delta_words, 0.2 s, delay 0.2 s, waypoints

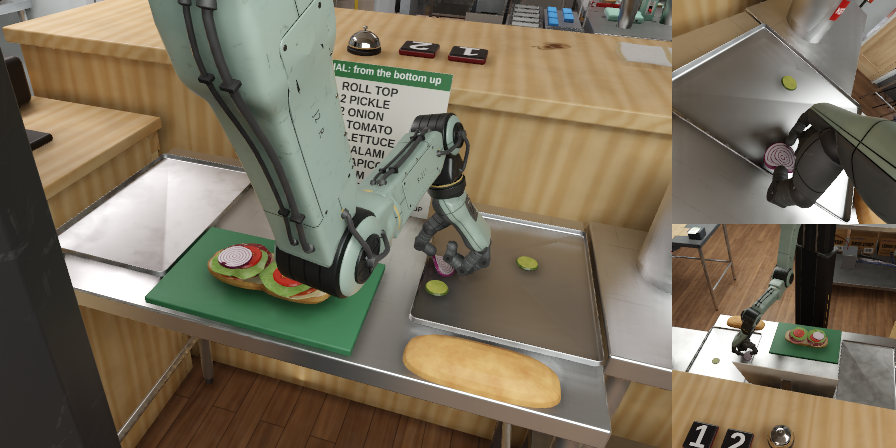R 219 595 792, -30 95 10, 90 32 -28, 23, tips 22 27 128, 23 86 130, 8 53 88, -13 49 78. Base. Camera 609, 2 54 84, 100 -4 0

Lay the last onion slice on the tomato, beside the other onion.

R left 10 away 3 tipaway 0 close 1t500500500i500500500m500500499r500500498 B500500501
